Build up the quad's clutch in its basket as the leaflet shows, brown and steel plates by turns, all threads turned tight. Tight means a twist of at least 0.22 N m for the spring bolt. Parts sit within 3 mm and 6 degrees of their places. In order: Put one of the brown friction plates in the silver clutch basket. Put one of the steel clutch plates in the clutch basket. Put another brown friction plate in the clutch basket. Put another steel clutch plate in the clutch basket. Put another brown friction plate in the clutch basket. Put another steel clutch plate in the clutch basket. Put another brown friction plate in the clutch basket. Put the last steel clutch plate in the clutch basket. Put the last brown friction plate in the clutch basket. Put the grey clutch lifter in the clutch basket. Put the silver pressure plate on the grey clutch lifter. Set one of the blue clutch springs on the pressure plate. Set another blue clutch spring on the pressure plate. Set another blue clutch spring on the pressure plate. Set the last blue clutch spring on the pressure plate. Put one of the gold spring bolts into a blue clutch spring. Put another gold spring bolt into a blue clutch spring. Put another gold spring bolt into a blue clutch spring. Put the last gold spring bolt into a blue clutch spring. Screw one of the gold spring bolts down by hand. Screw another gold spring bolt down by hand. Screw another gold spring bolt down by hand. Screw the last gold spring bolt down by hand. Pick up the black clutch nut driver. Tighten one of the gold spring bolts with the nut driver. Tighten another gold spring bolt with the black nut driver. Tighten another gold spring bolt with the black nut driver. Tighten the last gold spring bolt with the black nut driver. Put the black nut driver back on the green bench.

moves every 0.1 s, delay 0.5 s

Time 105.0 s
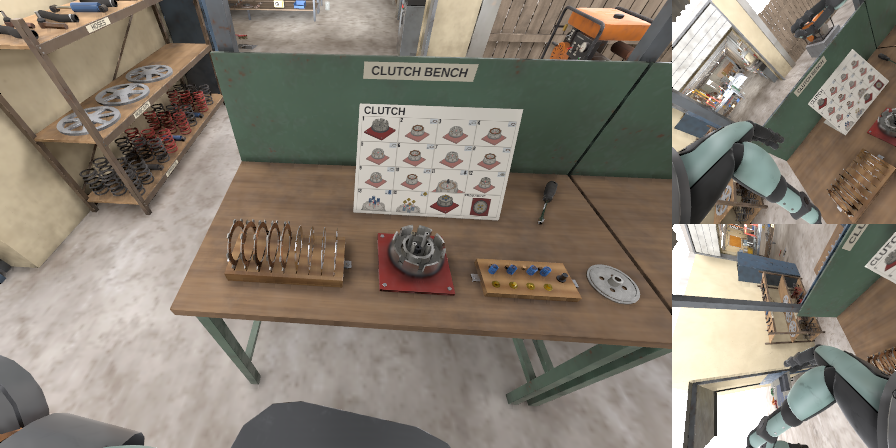C548 R515483366416445503460565565081t513490603i518589604m503590605e595515287 L462510346500600500481500402080t513510603i518411604m503410605e401504292 E511547

R541577528443501557500e506536502
R528584514444500554500e505538501
R515584500446498550500e505533499
R504579488449497546500e504529499
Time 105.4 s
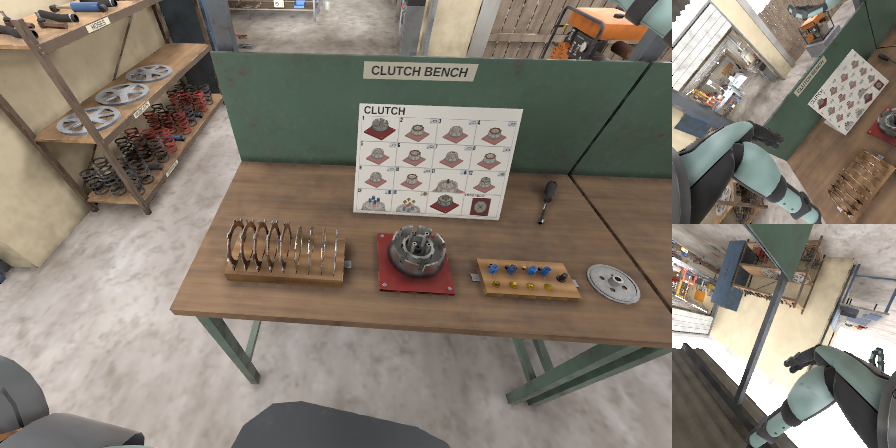C548 R540486389491427568411537527081t513490603i518589604m503590605e598529291 L462510346500600500481500402080t513510603i518411604m503410605e401504292 E511547

R500573478450498541500e505528495
R505574469450500535500e509525492
R519575466453506525500e514521487
R536572467459512513500e517515485
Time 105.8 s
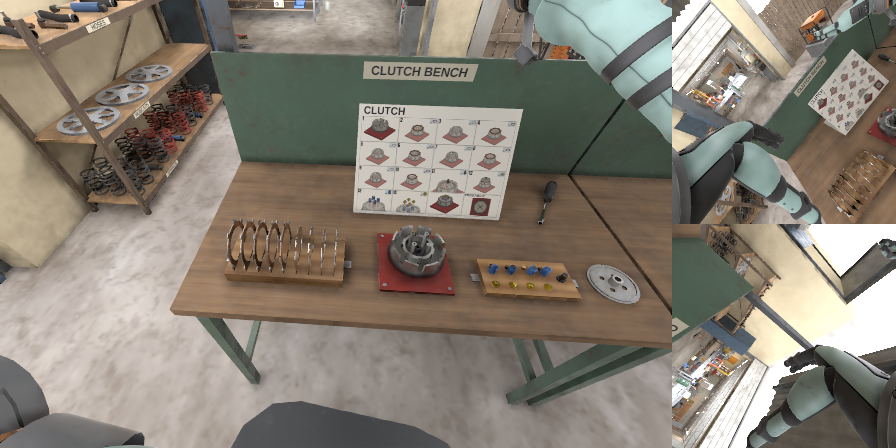C548 R557524401520514597407473523081t513490603i518589604m503590605e601545292 L462510346500600500481500402080t513510603i518411604m503410605e401504292 E511547

R546566469465516503500e518507484
R548556472472517497500e516503485
R544544474478515495500
R535533478483513495500
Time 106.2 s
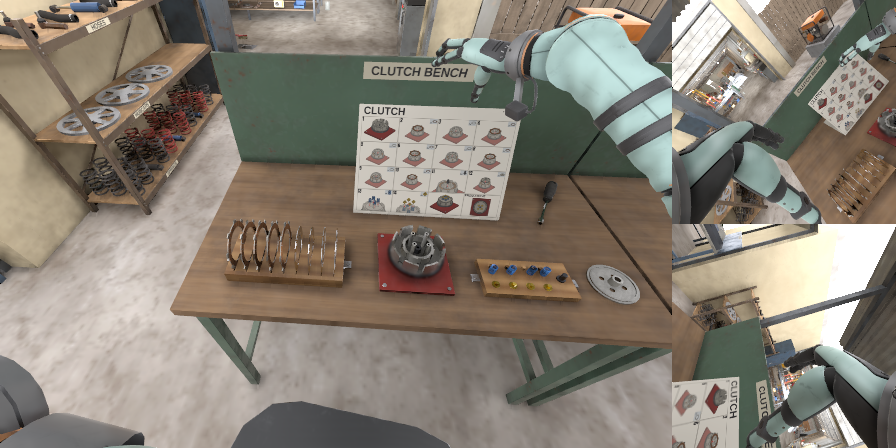C548 R558561389490581558431452554081t513490603i518589604m503590605e605558289 L462510346500600500481500402080t513510603i518411604m503410605e401504292 E511547

R525523483488510496500
R515512490493506497500
R506503496
R501499498
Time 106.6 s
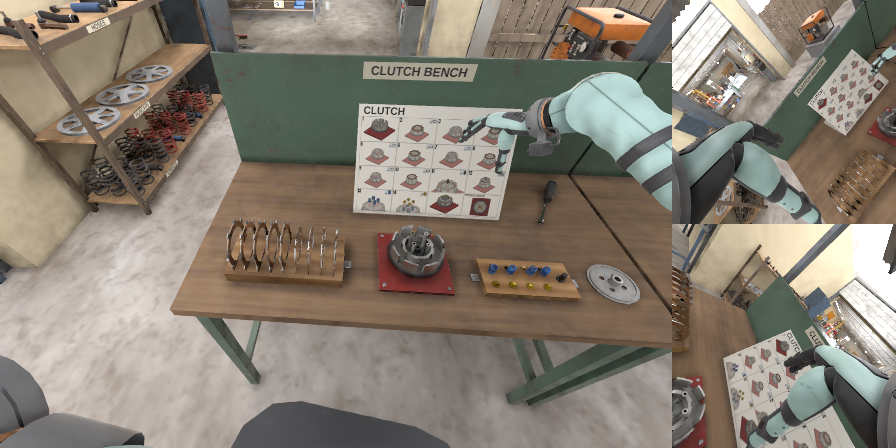C548 R578590375494599515450484585081t513490603i518589604m503590605e613563281 L462510346500600500481500402080t513510603i518411604m503410605e401504292 E511547

hold
hold
hold
hold
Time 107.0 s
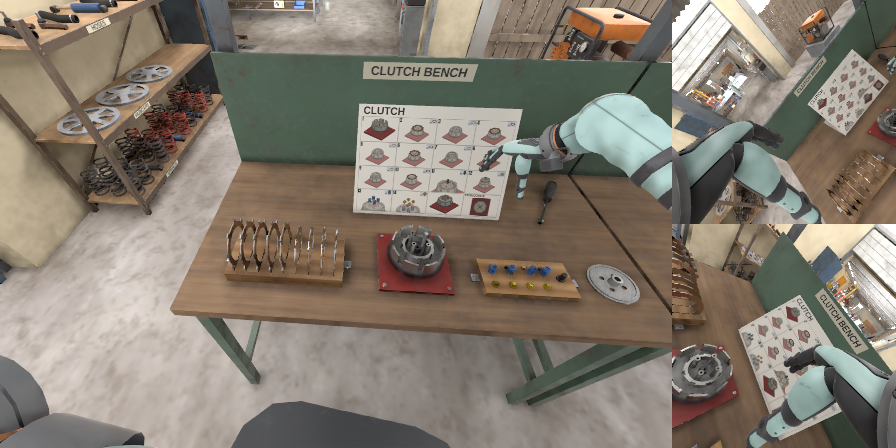C548 R588599369500600500461500592081t513490603i518589604m503590605e616563278 L462510346500600500481500402080t513510603i518411604m503410605e401504292 E511547

hold
R499497498
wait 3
Lm500502500
Li498500500m500517498
Li496500500m500540486
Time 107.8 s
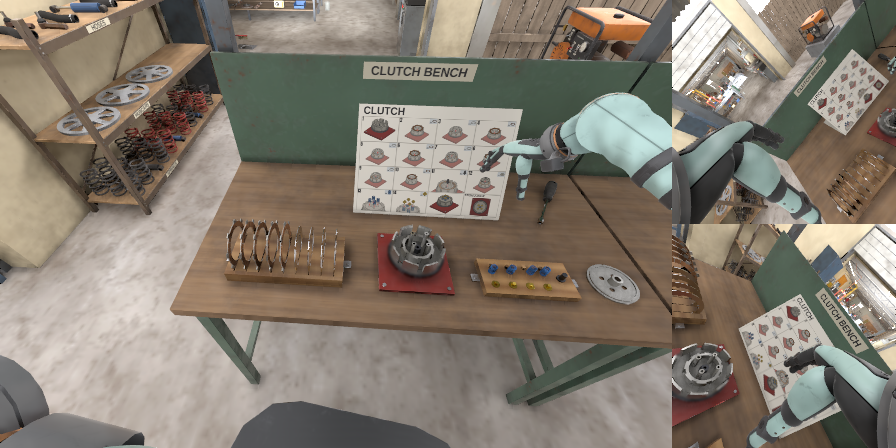C548 R588599369500600500461500592081t513490603i518589604m503590605e617563277 L462510346500600500481500402080t513510603i518411604m503410605e401504292 E511547

Li496500500m501548466
Li497500500m502535461
Lm502515471
Lm501503487
hold
L499499498t500499500i500501500m500500498
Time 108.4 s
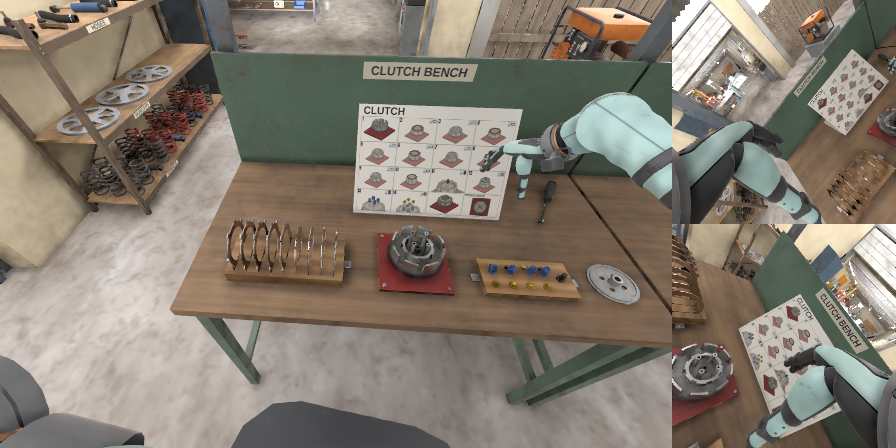C548 R588599369500600500461500592081t513490603i518589604m503590605e617563277 L462510346500600500481500402073t513510603i515411604m503439599e401504292 E511547

R500508502 L497510500501504501500t500494501i500506501m500500499
R500521508 L493525502502509502500t500488501i500511501
R500533513 L489540504503514502500t500485501i500515501
R500542517 L486551506504518503500t500487500i500514500
